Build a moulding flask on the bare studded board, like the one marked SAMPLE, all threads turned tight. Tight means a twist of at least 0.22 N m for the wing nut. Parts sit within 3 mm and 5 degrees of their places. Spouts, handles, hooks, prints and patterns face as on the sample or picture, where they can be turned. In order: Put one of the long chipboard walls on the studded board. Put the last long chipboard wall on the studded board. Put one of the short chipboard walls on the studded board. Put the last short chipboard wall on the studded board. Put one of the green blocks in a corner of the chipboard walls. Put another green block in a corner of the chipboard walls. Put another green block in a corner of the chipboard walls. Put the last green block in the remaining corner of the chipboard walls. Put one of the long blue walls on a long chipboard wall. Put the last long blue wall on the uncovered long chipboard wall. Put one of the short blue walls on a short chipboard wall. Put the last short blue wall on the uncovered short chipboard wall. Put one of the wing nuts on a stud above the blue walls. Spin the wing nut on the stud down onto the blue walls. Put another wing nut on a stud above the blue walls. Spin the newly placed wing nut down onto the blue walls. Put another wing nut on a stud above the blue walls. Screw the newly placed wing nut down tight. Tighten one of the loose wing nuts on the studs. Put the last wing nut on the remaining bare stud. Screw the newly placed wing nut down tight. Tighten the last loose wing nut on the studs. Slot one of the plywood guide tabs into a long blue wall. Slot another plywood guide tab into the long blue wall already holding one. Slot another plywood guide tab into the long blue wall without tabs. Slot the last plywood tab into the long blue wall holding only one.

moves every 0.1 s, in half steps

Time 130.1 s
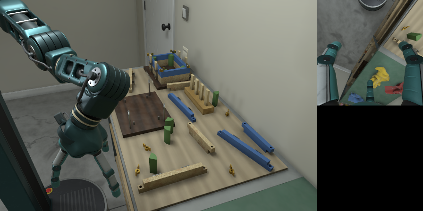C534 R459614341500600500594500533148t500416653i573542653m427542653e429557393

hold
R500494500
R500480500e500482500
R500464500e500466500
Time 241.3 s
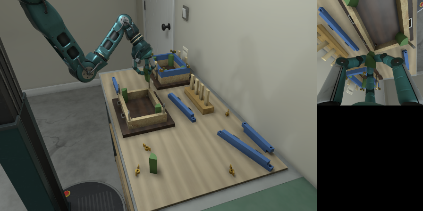C534 R484626503513598515418501558017t500483651i516509651m486508650e422605465

R487500520463458499500t502518490i473476476m512501496
R488502525465458497500t502518490i474476476m512502496
R493506531463458496500t502518490i474476476m512502496
R496514537464458494500t502518490i473476476m512502496
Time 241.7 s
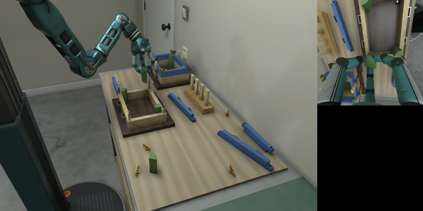C534 R482627508514599491405516526017t500483651i516509651m486508650e421603471

R500528538467460494500t502518490i473476476m512502496
R503552535474468495500t502518490i473476476m512502496
R502562527484480496500t502519489i472475474m514501495
R501554514494490497500t502522487i469474471m517499493
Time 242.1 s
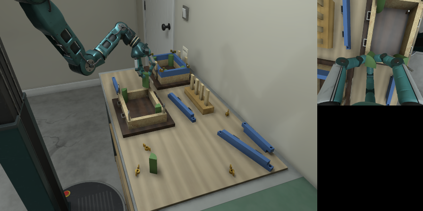C534 R482638515520595477402521502017t500483651i516509651m486508650e420603475

R500534503t502524485i467473468m521496490
R500516500t502524486i469474471m520497491
Rt502518490i477477479m512502496
Rt502517490i477477480m512502496
Rt502517490i474476477m512502496
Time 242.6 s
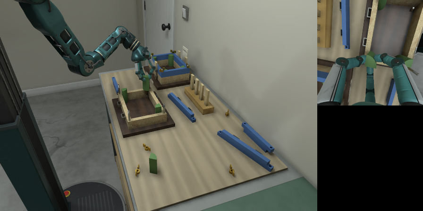C534 R483641515520595478402521502017t500483651i517510651m487508650e419603474

Rt502518491i471475474m512503497
Rt502518491i471475474m512503496
R500498497t502518490i473475475m512503496
Rt502518490i473475475m512502496
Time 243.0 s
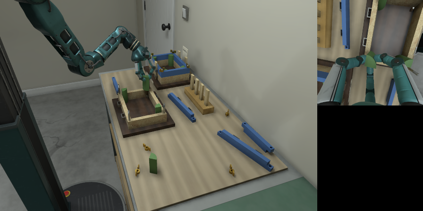C534 R483641515520595478402521502017t500483651i516509651m486508650e419603474

Rt502518490i473475475m512503496
Rt502518490i473475476m512503496
Rt502518490i473475476m512503496
Rt502518490i473475475m512503496
R500502497500496497500t502518490i473475475m512503496
R498506496503492494500t502518490i473475476m512503496
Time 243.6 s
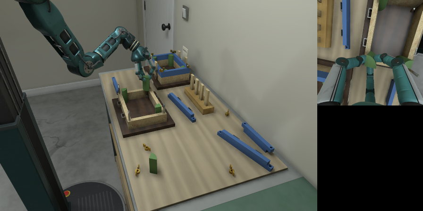C534 R483641514522595478403523500017t500483651i516509651m486508650e418603473

R499508499503494494500t502518490i473475476m512503496
R499510499t502518490i473475476m512503497
R500510500t502518490i473475476m512503497
R501512501t502518490i473475476m512503497
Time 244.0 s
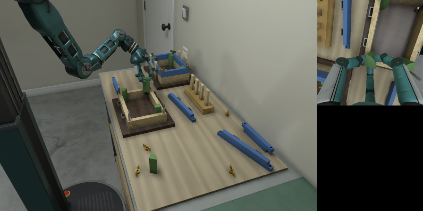C534 R482644514524595480403524499017t500483651i516509651m486508650e417604471

R501514501t502518490i473475476m512503496
R500514500t502518490i473475476m512503496
R499508499t502518490i473475476m512503496
Rt502518490i473475476m512503496
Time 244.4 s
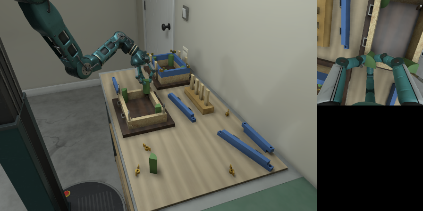C534 R482646514524595480403524499017t500483651i516509651m486508650e417605471

Rt502518490i473475476m512503496
R500500500t502518490i474475476m512503496
Rt502518490i474475476m512503497
R500506500501502501500t502518490i473475476m512503497
R500514500t502518490i473475476m512503497
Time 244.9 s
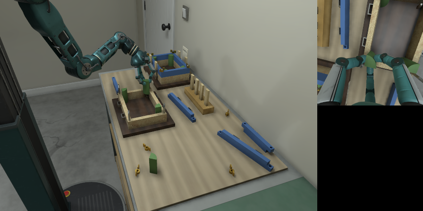C534 R482647514524595480403524499017t500483651i516509651m486508650e417605471

R500518500500502503500t502518490i473475476m512503496
R500520500t502518490i473475476m512503496
R501520501t502518490i474475476m512503496
R500518500t502518490i474475476m512503496
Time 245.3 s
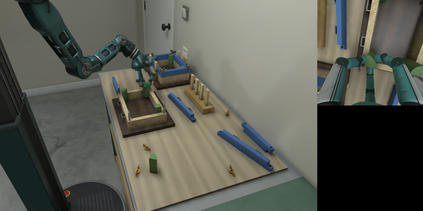C534 R483651515522595480403523500017t500483651i516509651m486508650e417604471

R500514500t502518490i474475476m512503496
R500514500t502518490i473475476m512503497
R500510500t502518490i473475476m512503497
R500506500t501515492i476481481m508499497
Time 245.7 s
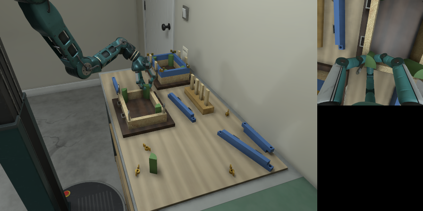C534 R483654515522595480403523500017t500483651i516509651m486508650e417604471

R499504499t500506498i491491495m504501499
Rt500499500i500500501m499500500
Rt500499500i501500500
R500502500t500498500i501500500m498501500
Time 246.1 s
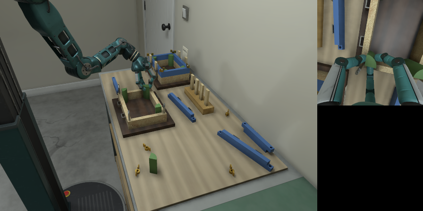C534 R482654514522595480403523500021t500481652i519511652m485509651e417605471

Rt500498500i501501499m498501500
Rt500496499i503502499m496502500
hold
Rt500497500i502501500m496502500
